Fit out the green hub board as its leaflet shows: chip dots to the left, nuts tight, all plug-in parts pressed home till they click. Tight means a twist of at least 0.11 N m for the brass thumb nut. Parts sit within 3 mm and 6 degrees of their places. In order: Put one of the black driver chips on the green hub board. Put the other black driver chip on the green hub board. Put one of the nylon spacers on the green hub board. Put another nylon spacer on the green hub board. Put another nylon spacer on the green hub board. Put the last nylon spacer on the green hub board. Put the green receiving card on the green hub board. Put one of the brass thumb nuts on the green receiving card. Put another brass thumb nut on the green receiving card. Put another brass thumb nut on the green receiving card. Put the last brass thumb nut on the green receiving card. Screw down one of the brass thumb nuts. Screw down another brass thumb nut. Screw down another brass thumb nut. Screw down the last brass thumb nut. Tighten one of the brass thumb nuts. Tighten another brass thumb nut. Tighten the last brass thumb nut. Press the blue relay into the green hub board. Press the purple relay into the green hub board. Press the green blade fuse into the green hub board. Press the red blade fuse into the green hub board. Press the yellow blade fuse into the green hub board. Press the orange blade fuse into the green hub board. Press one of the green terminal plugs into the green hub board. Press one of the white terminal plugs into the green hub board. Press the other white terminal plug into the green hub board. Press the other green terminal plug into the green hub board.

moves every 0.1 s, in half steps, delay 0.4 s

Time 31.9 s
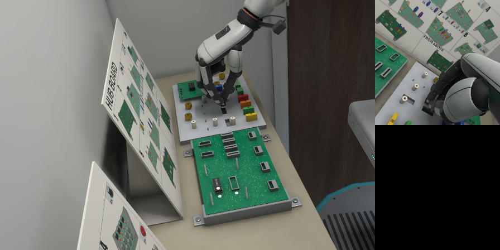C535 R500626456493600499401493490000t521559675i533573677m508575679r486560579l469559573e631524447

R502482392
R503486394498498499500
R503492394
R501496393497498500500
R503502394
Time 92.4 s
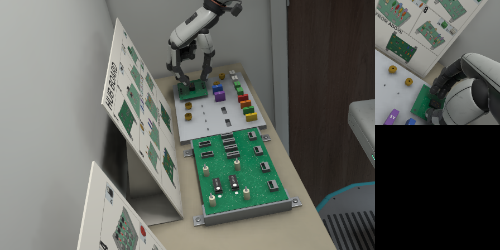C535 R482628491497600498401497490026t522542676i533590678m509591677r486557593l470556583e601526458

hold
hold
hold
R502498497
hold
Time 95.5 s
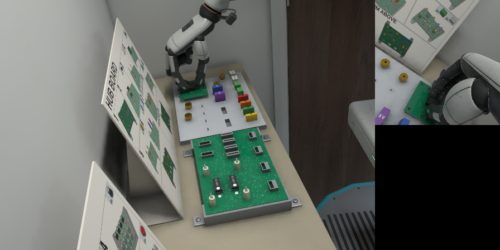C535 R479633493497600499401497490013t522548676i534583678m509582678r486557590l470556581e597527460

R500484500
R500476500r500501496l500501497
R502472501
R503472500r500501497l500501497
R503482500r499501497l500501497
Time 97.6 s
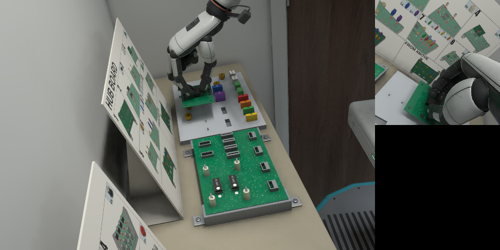C535 R484622458496600500401496489013t522548676i534583678m509582678r486560580l469559572e615523449

R519494400500498500500t500512496m500493497r500501499
R518494401
R519496400
R519498400497498500500
R518498401
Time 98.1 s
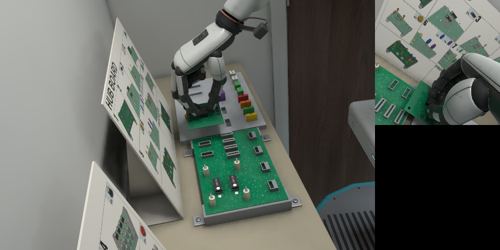C535 R488620431495600501401496488013t522548676i534583678m509582678r486560580l469559572e621523449

R516498403
R518502407497498500500
R518506417
R514506432
R510506446
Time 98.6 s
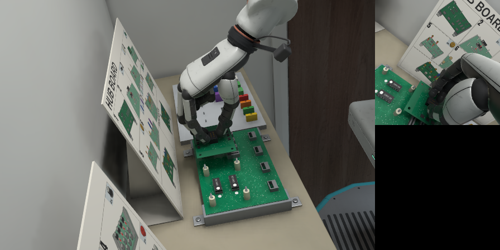C535 R492619404495600501401495487013t522548676i533583678m509582678r486561579l469559572e619523449

R506510464498498499500
R505510478
R503506493
R503502500
hold
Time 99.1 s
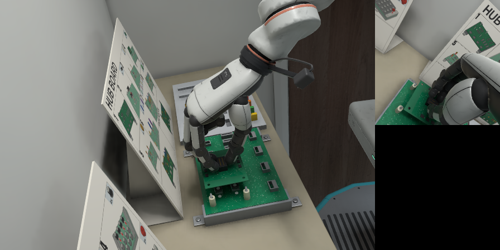C535 R495621387495600501401495486013t522548676i533583678m509582678r486561579l469559572e615523446

hold
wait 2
R500498503
R499498504
hold
hold
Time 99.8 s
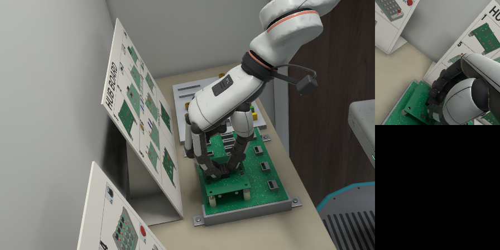C535 R495623385495600500401495485013t522548676i533583678m509582678r486561579l469559572e614523445

hold
R502500501500502503500
R502502501502502504500
R504502501
R503502502
R502504501
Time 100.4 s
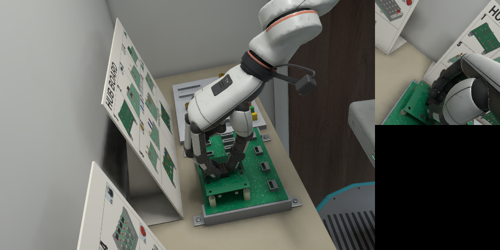C535 R495623386494600500401494486013t522548676i533583678m509582678r486561579l469559572e614523445

R502506501
R502504501
hold
hold
R500506503
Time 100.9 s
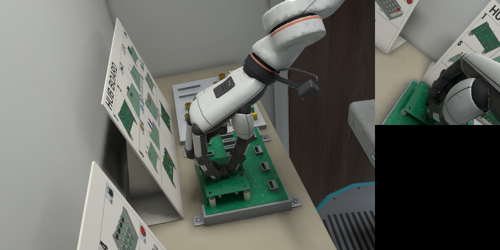C535 R495624386493600501401493486013t522548676i533583678m509582678r486561579l469559572e614523445

R500514503
R502512501
hold
hold
hold
hold
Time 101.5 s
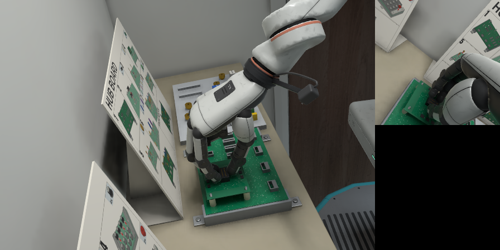C535 R495626386493600501401493486013t522548676i533582678m509582678r486561579l469559572e613523445

Rt499512497
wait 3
Rt500508498i499496499m500495498
Rt500502500i500499500m500499500
Rt500499500i500501500m500501500
Rt500499500i500502500m500502500
Rt500498500i500502500m500502500
Rt500498500i500503500m500503500
Rt500493500i500506500m500508500r500499502l500499502
Rt500492500i500506500r500496505l501497507
Rt500491500r500497508l500498505
Rt500493500r500499505l501498508
Rt500494501r500500503
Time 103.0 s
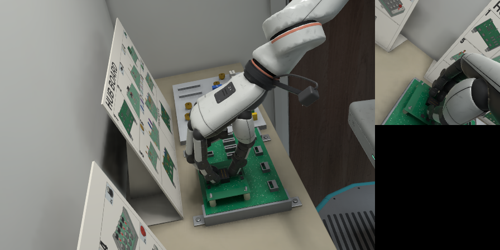C535 R495626385493600501401493486018t521546676i533586678m509585678r486561579l469559572e613523445

Rt500496501r500500503l501499506
Rl500500503
Rr500500503l501500502
Rt500498501r500500503l501500501
R502498507t500502501i500499500m500498500r500500504
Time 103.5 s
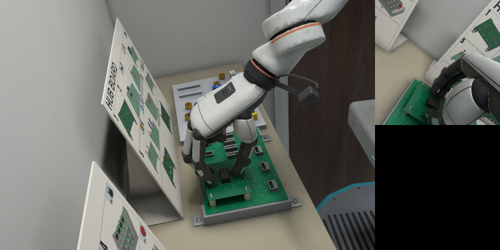C535 R495626385493600501401493486032t521538676i534591678m509592678r486558587l469556581e613523445

R502486517t500500501m500499500
R502474535t500505499i500497499m500497499r500500501l500500499
R502468561500500500500t500504500i501500500m499500500l500499500
R504474585i501500500r500500501
R504482598500502497500t500501500i500501500m500501500r500500501l500500501
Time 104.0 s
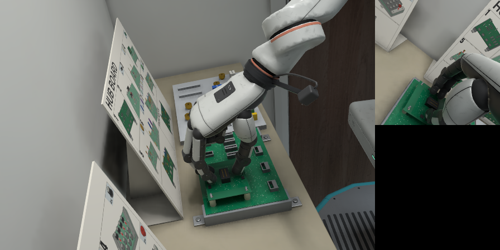C535 R495625387494600501401494486030t521539677i534590678m509591678r486557593l470556584e614523445

R503486605
R503490608500502497500
R503492608l501500500
R503496608502502497500
R503498605
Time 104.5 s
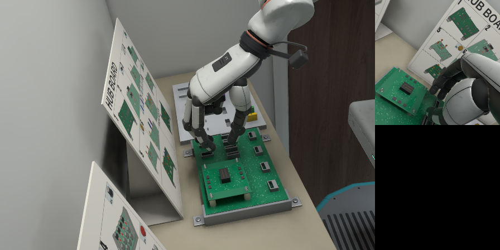C535 R497619409495600500401495487026t522543677i534590678m509590678r486557594l469555585e625523450

R503500605502500497500
R503502608
R504506611502502497500
R505508606
R503510605
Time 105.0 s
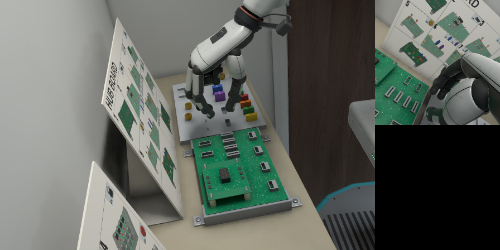C535 R498618437497600499401496488026t522543677i534590678m509590678r486557594l470555585e631524449

R503512608502502497500
R503514605
R503516602502500497500
R504520598502500497500
R502520587502502497500
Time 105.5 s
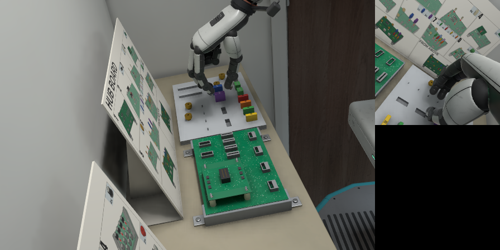C535 R499621466498600499401498489026t522543677i534590678m509590678r486557594l470555585e626523446

R503524569502502497500
R503524551
R502524532
R502520517
R501510506
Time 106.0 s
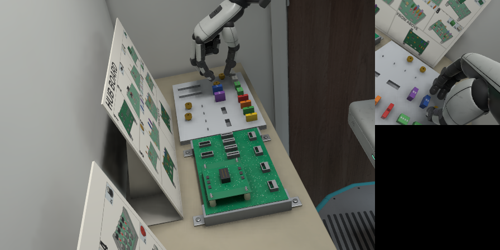C535 R500626490501600499401501489026t522543677i534590678m509590678r486557594l470555585e615523451

hold
hold
hold
hold
hold
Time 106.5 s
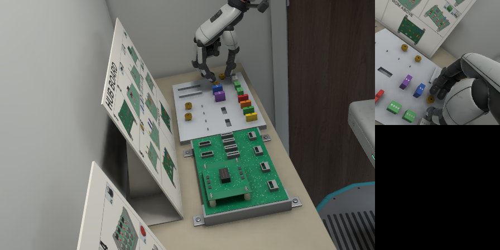C535 R500630495501600500401501489026t522543677i534590678m509590678r486557594l470555585e612524453

R502500497
hold
hold
hold
R491512498
R483524499
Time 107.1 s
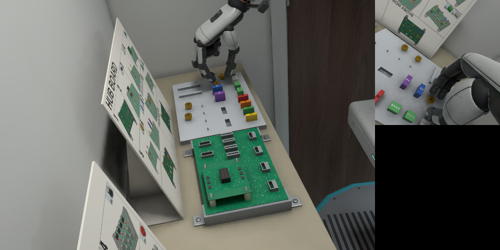C535 R501630495501600500401501490026t522543677i534590678m509590678r486557594l470555585e612524453

R487528500
R496520499499500502500
R500512500
hold
hold
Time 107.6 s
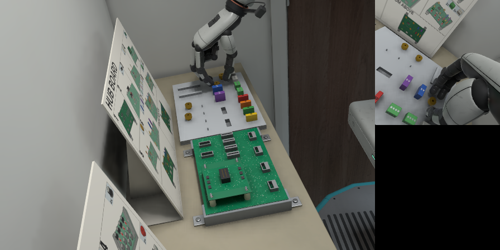C535 R498635495501600500401501490026t522543677i534590678m509590678r486557594l470555585e609524455

R501498498
Rt500502500i500499500m500498500
Rt500505500i500497500m500496500
Rm500496500
Rt499504500i500496500m500496500
Rt499504500i500496500m500496500
Rt500504500m500496500
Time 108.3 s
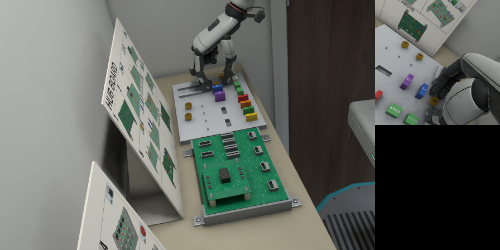C535 R498636495501600499401501490025t522543677i534590678m509590678r486557594l470555585e608524455

Rt500504500i500496500m500496500
Rt500501500i500496500m500495500
Rt500499500i500496500m500501500
Rt500504499i499500500m500499499r500500499
Rt501509497i499500499m500499498r500500497l500501497
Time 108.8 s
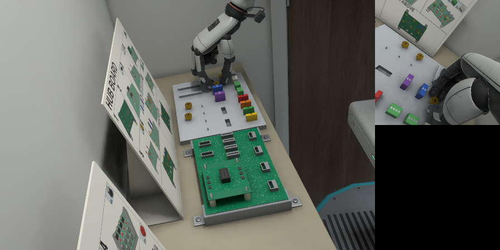C535 R498636495501600499401501490013t521550677i534584678m509583678r486557594l470555585e608524455

Rt501511497i499499499m500496499r500500496l501500496
Rt501507498m500497499r500500496l501501496
Rr500500496l501501496
Ri499496499r500500496l501501496
R501496498r500500496
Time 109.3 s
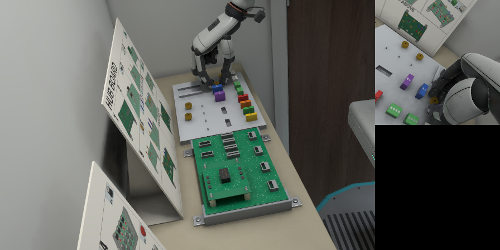C535 R498636495501600499401501489010t521551676i533584678m509583677r486557592l470556583e608524455

R501490498m499496499r500501496l500501497
R502482501m499496498r499501496l500501497
R502478501r499501496l500501497
R500474500t500507498r499501496l500501497
R500474500
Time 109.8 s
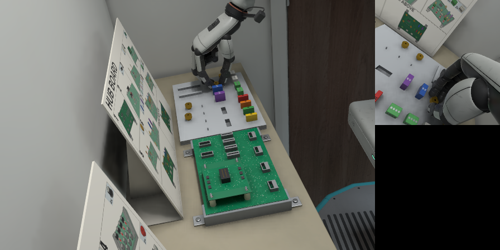C535 R498636494501600499401501489010t521552676i533583678m509583678r486557586l470557577e609524455

R500482500r500502498l500501498
hold
Ri500496499r500502499
hold
R502496497r499502499
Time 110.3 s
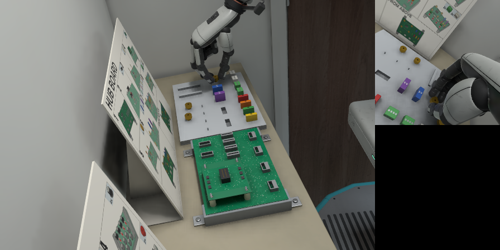C535 R498630495500600500401500490010t521552676i533583678m508582677r486558581l469559573e611524454

R501488480t501506499i499497499m500497499
R498480460t501505499r500501500
R497476436t501504499i499498499m500498499r500500501l501500501
R498478416t500504499r500499502l501499502
R497480405499500502500t500503499i500498499m500499500r500499502l501499503
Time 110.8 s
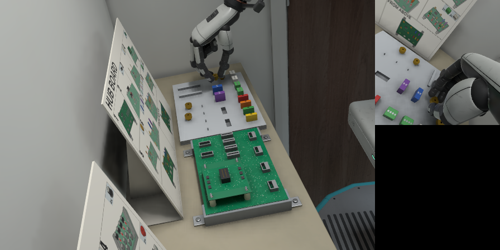C535 R498629494501600499401501490009t521552676i534583678m508582677r486561579l469559572e612524453

R496482399r500499503
R495486401l501499502
R496488399i500499500r500499502l501499502
R497488398496500502500
R496488397t500503499r500499501
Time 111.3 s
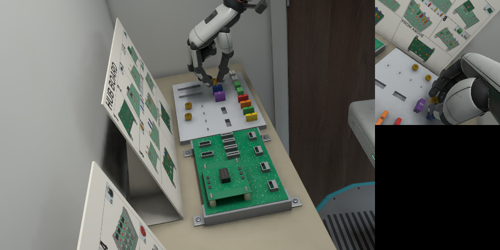C535 R496624473500600500401500490010t521551677i534583678m508582678r486560582l469558574e620523448

R494490398
R494492398i499498499r500500501l500500501
R496492399496498502500
R496492397
R496494399
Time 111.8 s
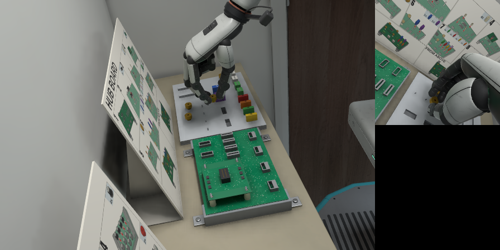C535 R494621446499600499400499490011t521551676i534584678m508582678r486559584l470557576e625523448

R494496398
R494498398496500502500
R496500399
R497500398
R496500399
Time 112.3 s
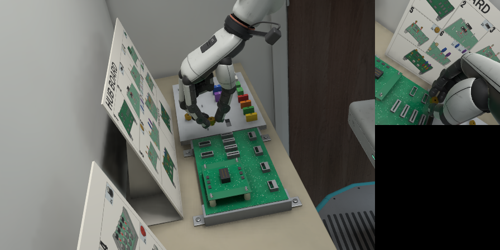C535 R492619418499600499401499489011t521551676i533583678m508582678r486559585l469557577e621523449

R497504408
R497506418496500502500
R498508429
R498510445
R500514464
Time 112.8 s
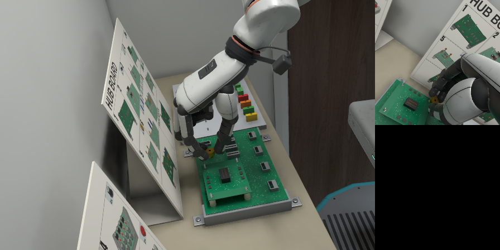C535 R490619390498600498401498490011t521551676i533583678m508582678r486559585l469557577e611524444

R499514482
R501508493
hold
hold
hold
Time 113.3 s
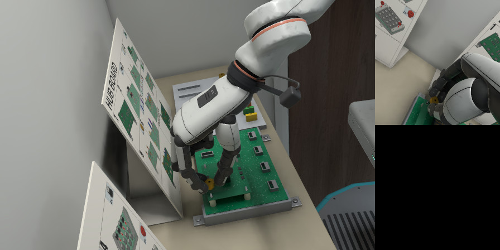C535 R489623374497600497401497490011t521551676i533583678m508582678r486559585l469557577e605525439

hold
R502498504
R501498506
hold
R502498504
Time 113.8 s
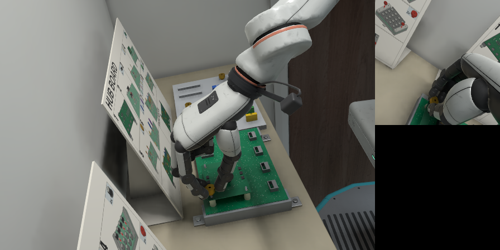C535 R489624374497600497401497490011t521551676i533583678m508582678r486559585l469557577e605525439

hold
hold
R501500498506500502500
R502500497509500505500
R501502498507500503500
R502502501
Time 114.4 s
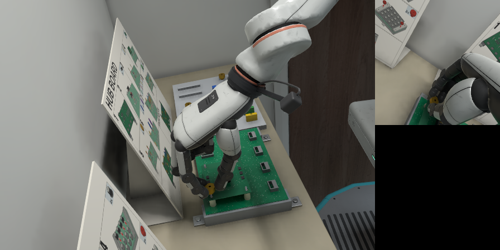C535 R489624374497600497401497490011t521551676i533583678m508582678r486559585l469557577e605525439

R502504501
R503506502
hold
R500500503
hold
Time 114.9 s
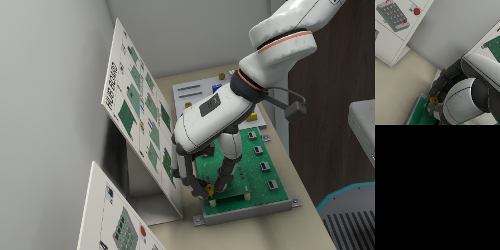C535 R489624374495600502401495490011t521551676i533583678m508582678r486559585l469557577e604525438

hold
R502502501
R502504501503500500500
hold
R502500501
